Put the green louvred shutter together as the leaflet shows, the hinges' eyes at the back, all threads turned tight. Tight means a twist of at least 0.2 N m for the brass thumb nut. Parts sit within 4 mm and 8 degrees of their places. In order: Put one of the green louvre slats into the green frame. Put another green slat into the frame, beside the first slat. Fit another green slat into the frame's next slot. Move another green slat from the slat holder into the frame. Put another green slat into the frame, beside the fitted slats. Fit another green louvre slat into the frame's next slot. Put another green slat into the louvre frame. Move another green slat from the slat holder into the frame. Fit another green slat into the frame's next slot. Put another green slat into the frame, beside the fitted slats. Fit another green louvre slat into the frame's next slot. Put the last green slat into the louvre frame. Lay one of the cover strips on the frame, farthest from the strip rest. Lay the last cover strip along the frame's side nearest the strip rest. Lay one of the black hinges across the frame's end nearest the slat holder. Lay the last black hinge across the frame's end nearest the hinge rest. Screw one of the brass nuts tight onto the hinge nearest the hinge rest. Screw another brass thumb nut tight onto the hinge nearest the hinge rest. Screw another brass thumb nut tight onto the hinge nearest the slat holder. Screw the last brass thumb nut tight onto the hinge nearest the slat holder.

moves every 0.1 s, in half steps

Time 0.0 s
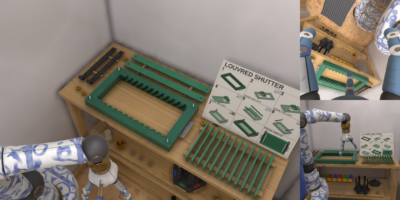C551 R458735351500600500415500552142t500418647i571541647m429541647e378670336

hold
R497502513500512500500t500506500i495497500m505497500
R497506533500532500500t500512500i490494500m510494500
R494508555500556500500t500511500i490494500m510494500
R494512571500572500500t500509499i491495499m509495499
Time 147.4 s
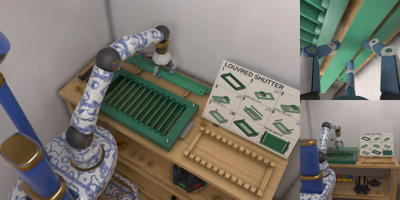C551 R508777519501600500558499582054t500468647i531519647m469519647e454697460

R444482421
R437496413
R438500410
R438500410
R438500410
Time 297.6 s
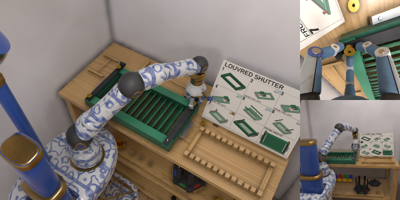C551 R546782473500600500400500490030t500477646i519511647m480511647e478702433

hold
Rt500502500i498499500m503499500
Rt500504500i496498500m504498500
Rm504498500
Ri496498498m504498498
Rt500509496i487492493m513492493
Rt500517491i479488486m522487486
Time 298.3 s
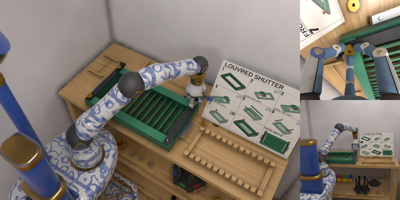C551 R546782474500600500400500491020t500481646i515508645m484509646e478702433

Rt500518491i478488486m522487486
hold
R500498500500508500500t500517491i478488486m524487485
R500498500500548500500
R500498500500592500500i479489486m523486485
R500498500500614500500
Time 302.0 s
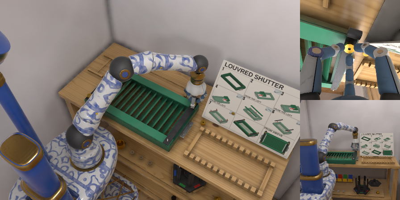C551 R546780474500600500568500427024t500479645i516509645m482509646e468702453

R499500498500380500500t500499501i504502501
R500500500500380500500t500499501i503502501m499502501
R500500500500380500500
R500500500500380500500t500499500
R500500500498380501500
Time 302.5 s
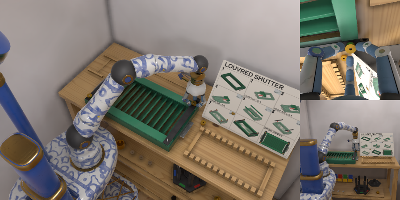C551 R546781473500600500592500538030t500477646i519511646m480512647e471700447

R500500500498380501500
R500500500500380500500
R498498501500380500500
R498498501500380500500
R501500502500380500500
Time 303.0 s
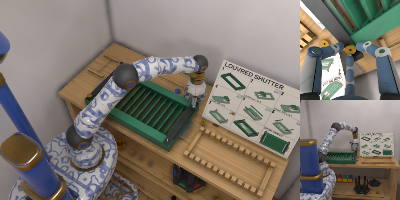C551 R546781474500600500508500600030t500477646i519511646m480512647e473700441

R500500500500380500500
R500500500500380500500
R500500500500380500500
R500500500500380500500
R498500501500380500500
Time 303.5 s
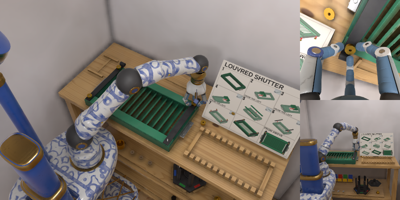C551 R546781474500600500415500552030t500477646i519511646m480512647e476701436

R498506501500380500500
R500512500500388500500
R500508500502430499500
R500502500502474499500
hold
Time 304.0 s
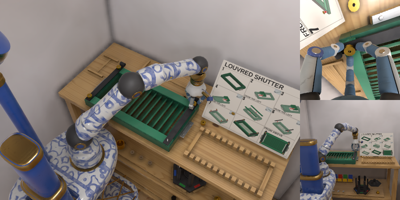C551 R546782474500600500400500490030t500477646i519511646m480512647e478702432

hold
Rt500502500i498499500m503498500
Rt500504500i496498500m505497500
Rt500504500
Rt500503499i496498499m505497498
Rt500509496i489493494m513492493
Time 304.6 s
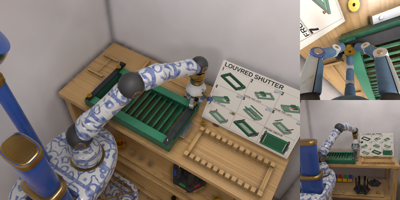C551 R546782474500600500400500491022t500480646i516509646m484510647e478702432

Rt500512494i486491491m516491490
Rt500512494i486492491m517491490
Ri487493493m516491491
R500498500500508500500i486492492
R499498498500548500500t500512494i485492492m517490490
R499498498500592500500
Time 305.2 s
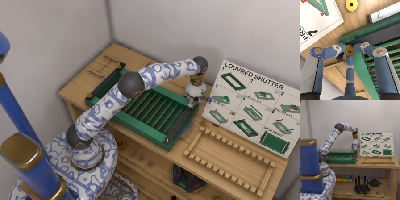C551 R546783474500600501400500505019t500482645i515508645m485509646e477701433

R499498498498616501500t500514493i483492490m518488488
R502498499498620501500t500516492i480491488m521487486
R501498497500620500500t500518491i478489486m523485484
R501498497500620500500t500518490i476489485m524484483
R501498497500620500500m524483483
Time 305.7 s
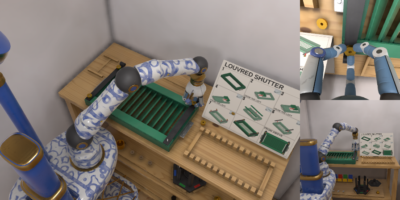C551 R546783474500600500457500590019t500483645i515507645m486511646e475701438

R501498497500620500500t500517491i476490485m523483483
R501498497500620500500
R501498497500620500500
R501498497500620500500t500516491i476491485m522482483
R501498497500620500500
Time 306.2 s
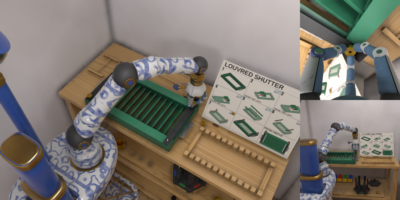C551 R545783474500600500560500580019t500483645i515508645m486511646e472700444

R501498497500620500500
R503498496500622500500t500517491i474491485m522481483
R503498496500622500500
R502496495500620500500
R502498495500620500500
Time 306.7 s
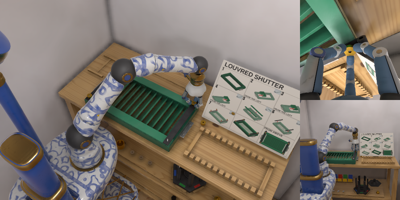C551 R546783474500600500598500482019t500482645i515507645m486509646e470701450

R502498495500620500500
R500498496500620500500
R499498494500620500500i475493485m522483484
R499496494500620500500
R500496496500612500500
